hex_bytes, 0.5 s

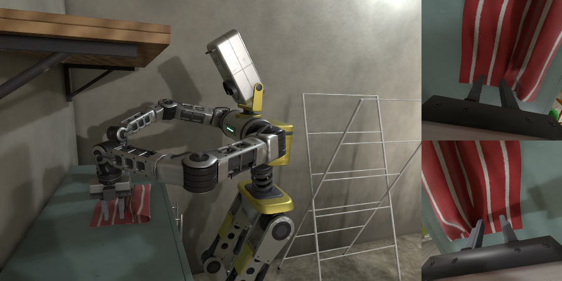R -336 418 920, 5 100 -6, -97 4 -24, 34. L -284 417 705, 2 100 8, 97 -4 24, 34. Base. Camera 442, 1 23 97, 100 -4 0

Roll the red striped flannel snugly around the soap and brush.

805AF36D47AC91F80BB0381350A6D7857917811B1D800800800
